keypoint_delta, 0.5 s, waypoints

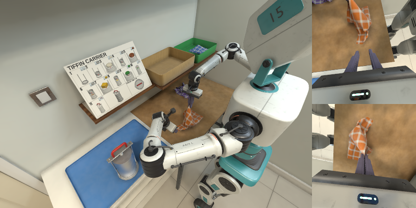R 222 768 781, 0 100 0, -77 0 64, 3. L 79 802 593, 36 87 35, 71 -1 -71, 39. Base. Camera 900, -3 69 73, 100 5 0

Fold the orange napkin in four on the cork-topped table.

R500500500503500497496500502 L523553559522479525522478525 B500500500
